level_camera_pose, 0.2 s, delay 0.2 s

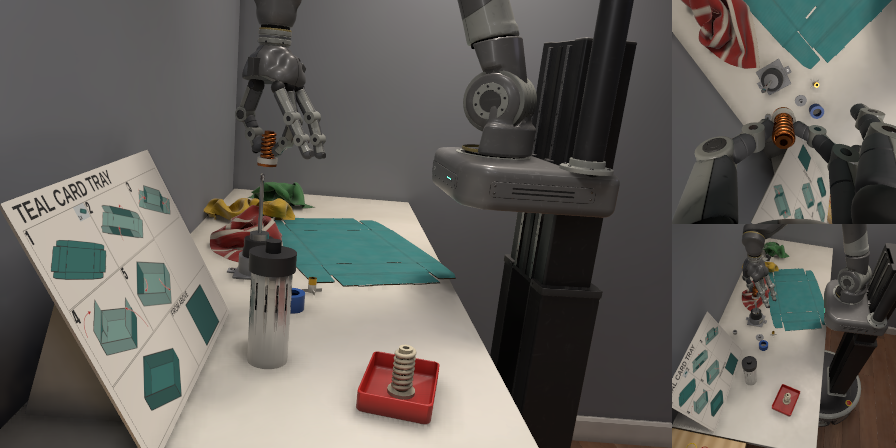R -117 129 1122, -1 100 0, 85 1 -52, 23, tips 0 -25 175, 30 95 176, 0 21 178, -30 108 170. Camera 405, 2 24 97, 100 -8 0
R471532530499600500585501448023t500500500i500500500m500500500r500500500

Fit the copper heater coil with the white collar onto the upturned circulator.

R468534543500600500587500451008t500511496m500484494
